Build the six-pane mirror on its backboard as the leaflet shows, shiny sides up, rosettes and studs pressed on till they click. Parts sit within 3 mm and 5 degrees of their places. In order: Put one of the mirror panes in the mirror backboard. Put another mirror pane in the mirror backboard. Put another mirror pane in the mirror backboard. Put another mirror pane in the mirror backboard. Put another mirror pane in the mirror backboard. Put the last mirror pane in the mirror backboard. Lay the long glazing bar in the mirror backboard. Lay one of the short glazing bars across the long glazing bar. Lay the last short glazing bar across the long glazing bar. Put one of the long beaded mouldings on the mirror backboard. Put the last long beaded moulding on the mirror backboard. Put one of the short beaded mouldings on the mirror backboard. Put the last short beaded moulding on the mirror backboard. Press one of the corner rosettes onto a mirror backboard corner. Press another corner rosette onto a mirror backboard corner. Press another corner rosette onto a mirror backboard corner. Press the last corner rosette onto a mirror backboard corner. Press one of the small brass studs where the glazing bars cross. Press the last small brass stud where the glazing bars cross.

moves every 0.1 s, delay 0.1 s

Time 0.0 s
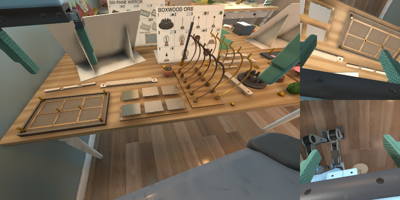C551 R558527287499600500596501528110e626490254 L450532301500600501404500471110e394500252 E483551

hold
E490492
E465474
E434452
E411436
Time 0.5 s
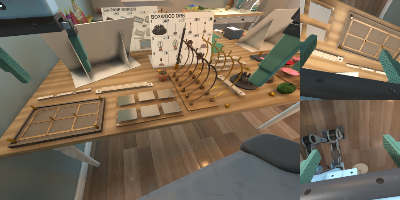C545 R551529293499600500592501540110e622492269 L441534294500600501409500459110e392502238 E476545

E408433
E426445
E456467
hold
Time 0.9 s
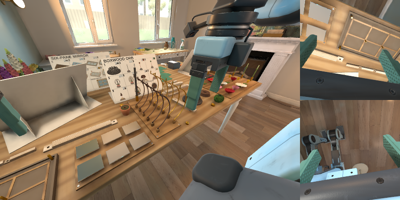C531 R526534305499600500573501568110e602498306 L423540269500600501427500431110e395507200 E456531

hold
hold
hold
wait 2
L501505504500495500500
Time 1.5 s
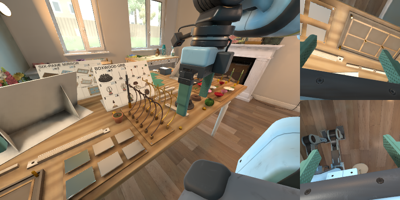C530 R524535306499600500571501570110e600498308 L422540267500600501429500430110e396508198 E455530

L502510509500490500494
L502513513500486500500
L503516515500483500490
L503518517500482500500
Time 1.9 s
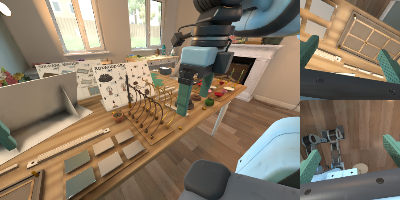C530 R524535306499600500571501570110e600498308 L422544271500600501439500421104e397509200 E455530

L503517517500482500496
L504517517500482500500
L503517516500482500496e506502512
L503518516500482500500e506502512
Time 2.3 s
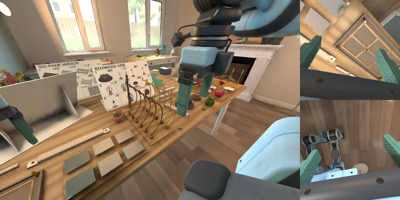C530 R524535306499600500571501570110e600498308 L424553279500600500467500406092e399511208 E455530

L503517516501482500496e506503513
L503518517501482500500
L503518517500482500496
L503517517500482501500
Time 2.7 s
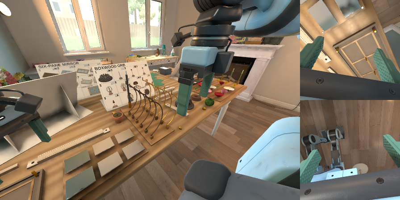C530 R524535306499600500571501570110e600498308 L425560286500600500495500400084e402513214 E455530

L504517516500482501496
L504517516500482500500
L503517516501482500496
L503517516501482500500
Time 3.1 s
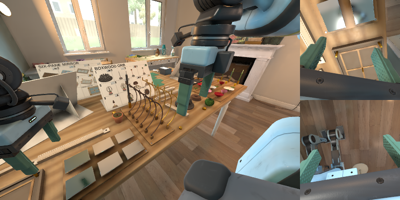C530 R524535306499600500571501570110e600498308 L427567293500600500519500402080e405515219 E455530

L503517517500482500496
L503517517500482500500
L504518516500482500497
L503519514500485501500
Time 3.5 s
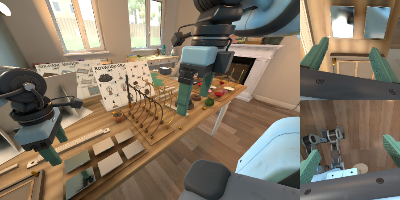C530 R524535306499600500571501570110e600498308 L429576301500600500549500413069e410520227 E455530

L502519511500489501500
L501520506501493500500e503506506
L500519502
L500511500
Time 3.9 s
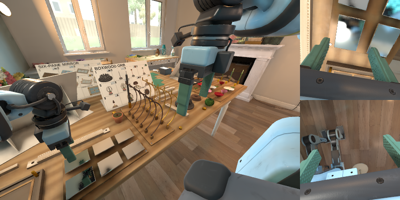C530 R524535306499600500571501570110e600498308 L429585305500600500562500421069e412524230 E455530

hold
hold
hold
L500500500
L500505500
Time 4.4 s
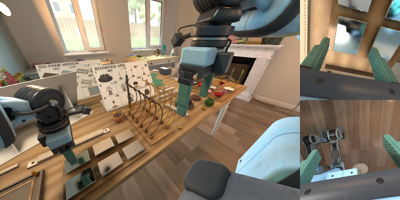C530 R524535306499600500571501570110e600498308 L429586305500600500561500421069e412524230 E455530

L500514501
L499519502
L500518502
L500515501500501500500
